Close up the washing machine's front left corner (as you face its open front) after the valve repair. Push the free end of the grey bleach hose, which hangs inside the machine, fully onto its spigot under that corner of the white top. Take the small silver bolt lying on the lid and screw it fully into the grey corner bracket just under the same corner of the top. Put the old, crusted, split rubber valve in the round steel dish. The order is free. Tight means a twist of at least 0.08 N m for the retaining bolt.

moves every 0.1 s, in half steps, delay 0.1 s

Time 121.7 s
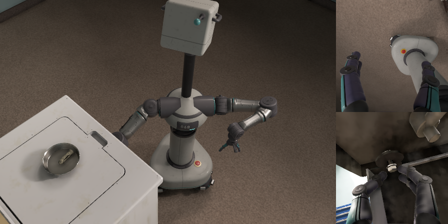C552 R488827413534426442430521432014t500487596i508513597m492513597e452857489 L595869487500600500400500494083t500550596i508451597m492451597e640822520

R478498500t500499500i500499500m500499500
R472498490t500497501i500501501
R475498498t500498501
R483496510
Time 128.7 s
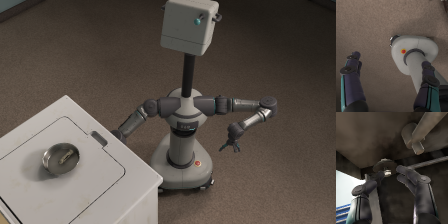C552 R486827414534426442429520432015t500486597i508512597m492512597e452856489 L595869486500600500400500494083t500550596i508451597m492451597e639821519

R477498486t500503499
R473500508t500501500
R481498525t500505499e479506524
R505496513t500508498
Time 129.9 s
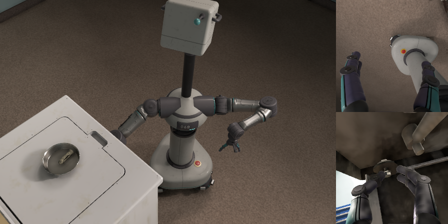C552 R486827414534426442429520432014t500486596i508512597m492512597e452856489 L595869487500600500400500494083t500550596i508451597m492451597e639821519

R477498486
R472498510t500501499
R480496527
R505496513t500509497e497510507
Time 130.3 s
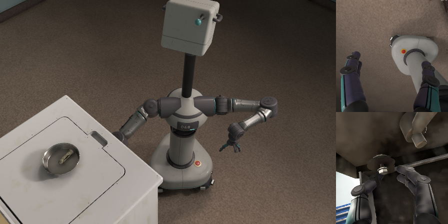C552 R485827413534426442429520432019t500481597i508512597m492512597e450855491 L596869486500600500400500494083t500550596i508451597m492451597e640822520

R531498489t500509497
R512500481
R477500488
R470498509t500501500
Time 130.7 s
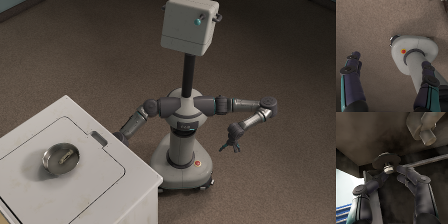C552 R486827412534426442430520432014t500487596i508512597m492512597e452856488 L595869486500600500400500494083t500550596i508451597m492451597e640822520

R479498526
R505498513t500510498
R531498489t500509498
R513498479t500505499
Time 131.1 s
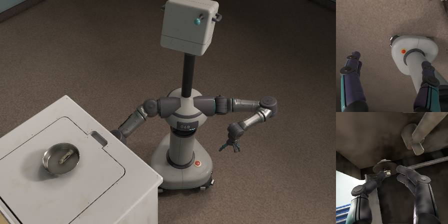C552 R485827414534425443429520432014t500487596i508512597m492512597e452856489 L595869487500600500400500494083t500550596i508451597m492451597e639821519

R480498485
R472500510t500502500
R480498527
R505496513t500509498
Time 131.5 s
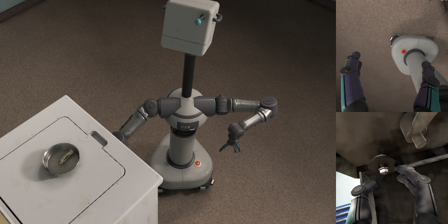C552 R485827413535426442429520432019t500482598i508512597m492512597e450856491 L596869486500600500400500494083t500550596i508451597m492451597e640822520

R529496488t500509497e521514485
R511498479t500507498e519508484
R477500486t500505498
R472500510t500502499
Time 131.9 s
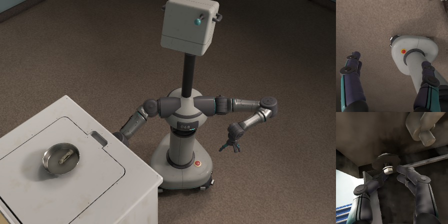C552 R486827411534426442430520432014t500487596i508512597m492512597e453857488 L595869486500600500400500494083t500550596i508451597m492451597e640821520

R480496528t500506498
R505496515
R529498488t500510497
R513500479
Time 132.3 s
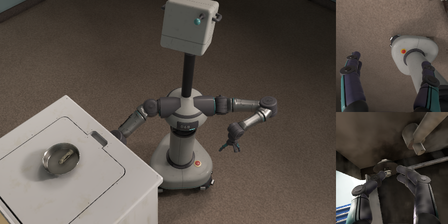C552 R486827414534426442429520432014t500487596i508512597m492512597e452857489 L595869487500600500400500494083t500550596i508451597m492451597e639821519

R477498486t500505498
R470498509
R480494528t500506498
R502492516t500509497
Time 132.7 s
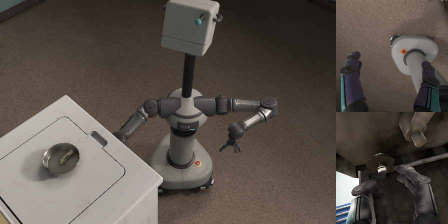C552 R485827413535426442429520432018t500483597i508512597m492512597e450856490 L596869486500600500400500494083t500550596i508451597m492451597e640821520

R525498491t500510497
R513500479t500507498
R480500485
R470500509e486500514
